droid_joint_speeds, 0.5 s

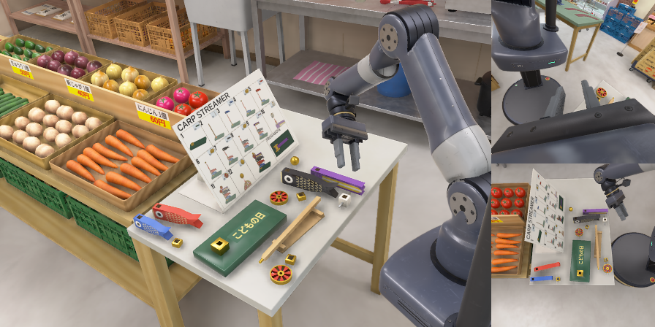R joints 6 51 79 25 109 -10, 394 55 215, -75 48 -46, 26 84 47, 35. Torso joints 487. Base. Camera -344 717 948, 72 -37 -59, -51 -85 -10

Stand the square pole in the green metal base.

[-0.28, 0.04, -0.14, -0.41, -0.01, -0.30, 0.68, 0.000, 0.000, 0.000, 0.000]
